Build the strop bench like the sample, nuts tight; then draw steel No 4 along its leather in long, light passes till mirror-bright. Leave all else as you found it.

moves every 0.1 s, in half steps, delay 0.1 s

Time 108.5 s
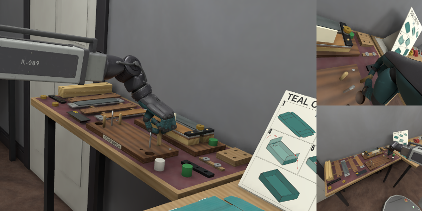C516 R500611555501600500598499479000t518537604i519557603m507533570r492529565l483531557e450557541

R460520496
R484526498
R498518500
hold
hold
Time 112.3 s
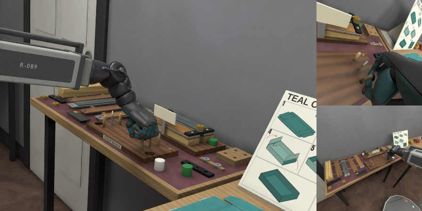C516 R491617557496600504598505479000t518538603i520557604m507533570r492529564l483531557e447561541

R494506500
R502504499
R511504499
R502504499
R494504500
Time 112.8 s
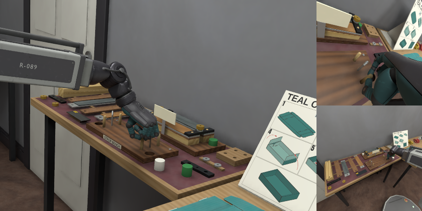C516 R491618557496600504598505479000t518538603i521557603m507533570r492529564l483531556e447561541

R502504499
R511504499
R502504499
R494504500
R500504500
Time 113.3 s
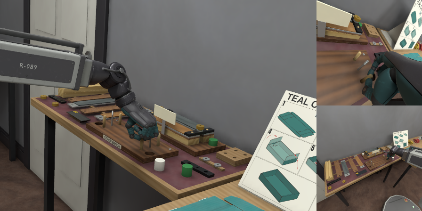C516 R490618557496600504598505479000t518538603i521556603m507533570r492529564l483531556e446562541

R509504498
hold
R502506500
hold
hold
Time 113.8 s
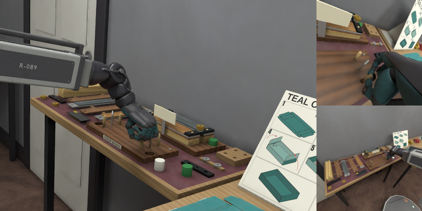C516 R491618557496600504598505479000t518538603i521556603m507533570r492529564l483531556e447562541

R502504499t502509495i500491495l500500501
R502502499t501504498i499495498r500500499
Rt499500500i499500500r500500501l501500500
R502500499t500499500i499501500r501500500l501500500
R502498499r500500499
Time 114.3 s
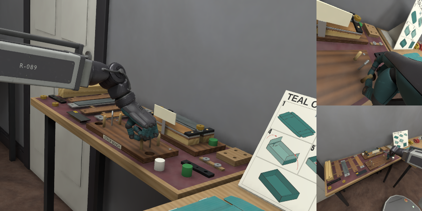C516 R491618557496600504598505479000t517537604i521558604m507533570r492529565l483531556e447562541

R502494499t500498500i500501500r500500499
R502490500t500498500i500501500
R502488500t500494499i500505500m500500502r499500501l500500502
R502490499t500495500i498506501m500501508r499499505l500499505
R504490499t500497500i498504501m500501511r499501509l500500509
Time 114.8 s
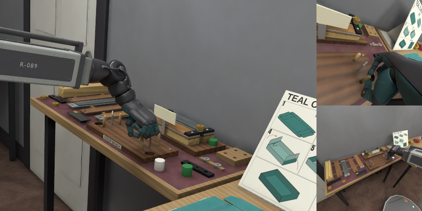C516 R491616557496600504598505479001t517531603i521563604m507533573r492528566l483530558e447560541

R504488499i498501501m500502511l500500508
R502488500t500501500i498500500m500503508r500501505l500502508
R502488500m500502506r500501503
R502492499m500502504r500501503l500502504
hold
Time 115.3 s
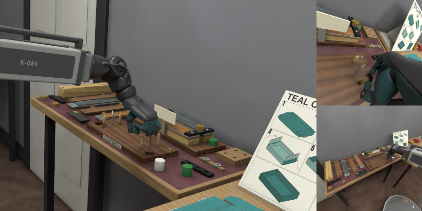C516 R491613557496600504598505479003t517531604i518564605m507536586r492530576l482532568e447558541

Rr500501502l500501502
Rt500502500i500498499l500500502
Rt500505500i501495499
hold
Ri501496499
Rt500502500i500496499
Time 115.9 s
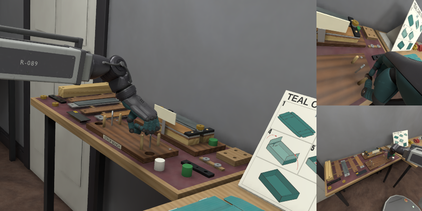C516 R491613557496600504598505479000t517536604i519559604m507536587r492531578l482532570e447558541

Ri500496499
Rt500502500i500496499
Rt500503500i501496499
Rt500503500
Rt500503500
Rt500503500i500499500
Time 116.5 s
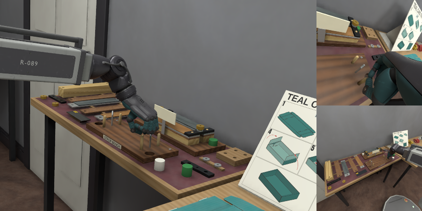C516 R491613557496600504598505479000t517540604i520553602m507536587r492531578l482532570e447558541

R502504500t500503500
R502506500
R502508499t500503500
R502510499t500500499i500498499m500500499r500500499
R502512499t501502497i501495497m500499497r500499496l501500498
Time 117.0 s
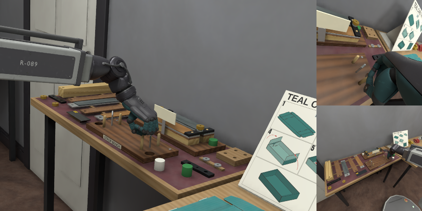C516 R491614557496600504598505479000t517543603i520554603m507536587r492531578l482532570e447559541

R502514499500500502500t502506495i502491494m500498496l502499496
R502516499t502508495i502491494m500498496r500499496
R502518499m500498496r500499496l502499496
R502518499t502508497m500498496r500499496l501499496
R502518499m500499496r500499496l501499496
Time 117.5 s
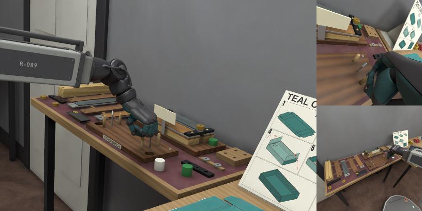C516 R491616557496600504598505479000t517542601i520551600m507534581r492530573l483531564e447560541

R502518499m500499496r500499496l501499496
R502520499i501493497m500499496r500499496l501500497
R502524500m500499496r500499496
R502526500m500499496r500499496l500501498
R504502501m500499496r500499496
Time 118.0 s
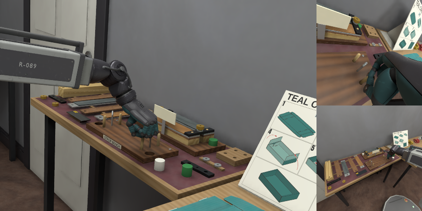C516 R491616557496600504598505479000t517541599i521551599m507532574r492528568l484530559e448561541

Rm500500496r500500496l500501498
R502504500
Ri501493496m500501498
Rr500501498
Rt502509496i501493495
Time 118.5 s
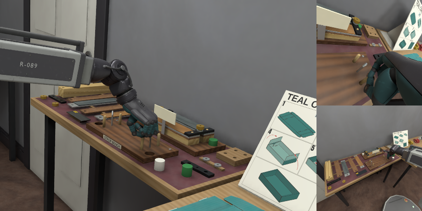C516 R492616557496600504598505479000t517542601i520551601m507533570r492528565l483531557e448560541

R500504498r500501498
R500496498t502508497i501494496
R500486500
R496478507t502507497i501494496
R487474519
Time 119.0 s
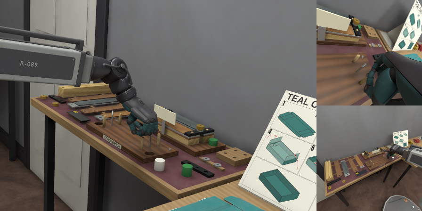C516 R491613558496600504598505479000t517542602i521551601m507533570r493529564l483531557e447558542

R472484536498500500500i501494496
R459496554
R447502569499500498500t501505497i501496497m500499499r499499498l500500499
R439504577499500498500t501500500i500500499r499500498
R436506583498500500500m500500503r499501500l501500503
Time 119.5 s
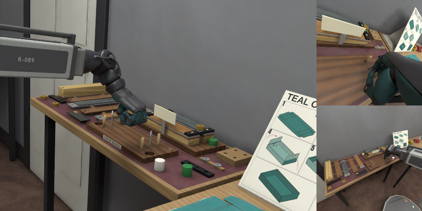C516 R479611573498600502598503479000t517541603i520552602m507532569r492529563l483531556e437557555

R437506583498500500500i500500499m500501505r500501503l501500505
R438506581m500501506r500501504l501500506
R444506574498500500500m500501505r500500503l501500505
R451504564m500501504
R459504554500500500500r500500501l500500503
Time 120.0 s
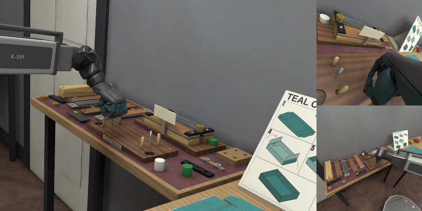C516 R462613594499600500598501478000t517541603i520553601m507533577r492529569l483531561e424559574

R472502538
R481502526500498500500
R491500512
R499500504
hold
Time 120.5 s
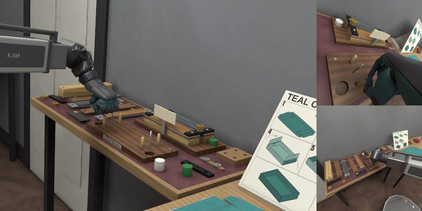C516 R457613600500600500598500479000t517541603i520553601m507534578r492530570l482531563e420559580

hold
Ri500498500
hold
R502502499t500502500
R502506499
R502510499
R504512499t501502499
R502512499
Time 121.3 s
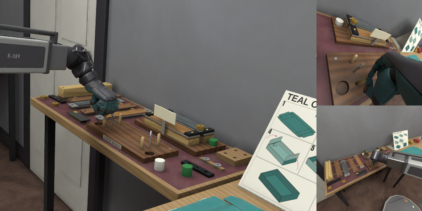C516 R457615600500600500598500479000t517541603i520552602m507534578r492530570l482531563e420560580

R502514499t501502499i501498498m500500501r499500500
R502516499t501506498i501495497m500500499r499500498l501500500
R502516499t501507497i501493496m500499497r500500496l501500498
R502514500t501507498m500499496r500499496l501500497
R500514502m500499496r500499496l501500497
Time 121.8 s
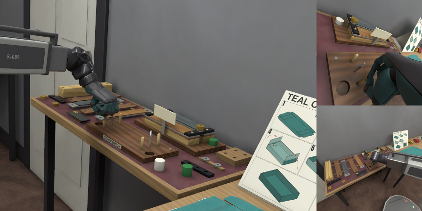C516 R458616600500600500598500479000t517542600i521551600m507533576r492530569l483531561e420561580

R499514506m500499496r500500496l501500497
R496512507m500500496r500500496
R496512507i501494498
hold
hold
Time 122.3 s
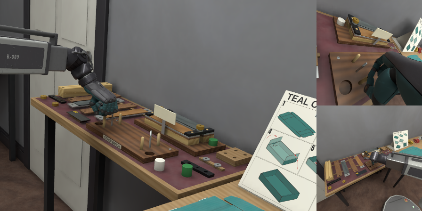C516 R457616602500600500598500479000t516542600i520551600m507533570r492529564l483530557e419561581

R502510499
R503508497l501500500
R503502497
R503494497
R503488497500502500500
R503482497
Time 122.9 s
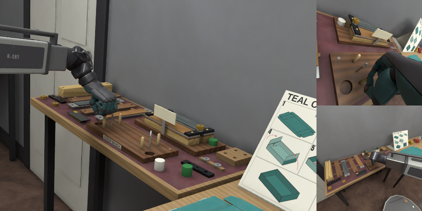C516 R457615602500600500598500479000t517542602i520551601m507533570r492529564l483530557e419560581

hold
R502496499
hold
hold
R502484499
R502470499t501503499i500498499m500499498r500500497l500501498
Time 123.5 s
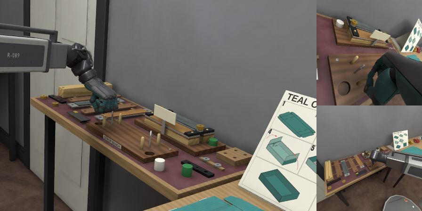C516 R457613602500600500598500478000t517542602i520551601m507533570r492529564l483530557e419558581

R502478499t501500500i500500499m500500501r499500499l501501501
Rm500500504r499501502l501500504
R502500500m500501506r499501504l501500506
Rm500501506r500501504l501500505
Ri500499500l500500502
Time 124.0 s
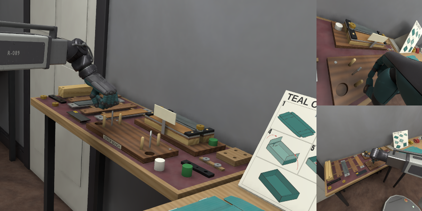C516 R457609602500600500598500478000t517541603i520552601m507533574r492529567l483531560e419556581

Rt501497504i499505507m499501507l500500502
Rt500485513i498519516m498509523r499500502l500500502
Rt499466519i499538518m497534541r499500504
Rt498459515i504544510m498557540r500500506l500501502
Rt500466506i505533501m500553523r500500505l501500505
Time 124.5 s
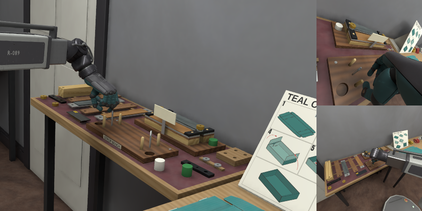C516 R457609602500600500598500478033t517518620i518580620m505552610r491530572l482531563e419556581

Rt499480500i505513498m502534506r500502505l500502507
Rt499490499i502505499m502520499l500501506
Rt500496500m501512500l500501502
Rt499498500m500508500l500501502
R503496497t500502500i500499501m500497500
